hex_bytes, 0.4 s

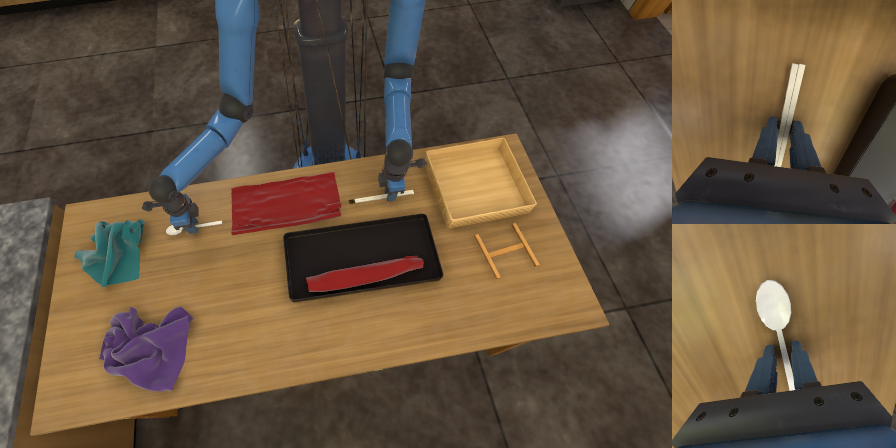R -485 1108 542, 0 100 0, -18 0 98, 24. L 158 1108 653, 0 100 0, 17 0 -99, 21. Base. Camera 1121, -2 90 44, 100 2 0

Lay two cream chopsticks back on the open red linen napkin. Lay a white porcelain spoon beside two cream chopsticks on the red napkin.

8017FE7F8800800800D2B7FF8057F8800800800D67800800800
